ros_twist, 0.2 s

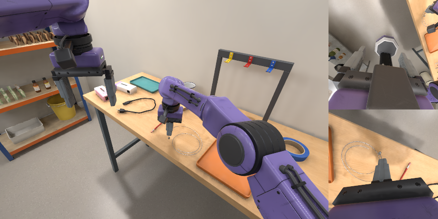R 655 -60 65, 1 2 -100, 22 97 2, 0. L 498 155 328, 0 0 -100, 0 -100 0, 94. Camera 139 -5 543, 82 -5 -57, -6 -100 0

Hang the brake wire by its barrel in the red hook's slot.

right_twist: {linear: {x: -0.002, y: -0.008, z: 0.152}, angular: {x: 0.46, y: -0.12, z: -0.49}}
right_gripper: {position: 0.000}
left_twist: {linear: {x: 0.000, y: 0.000, z: 0.000}, angular: {x: 0.00, y: 0.00, z: 0.00}}
left_gripper: {position: 0.094}
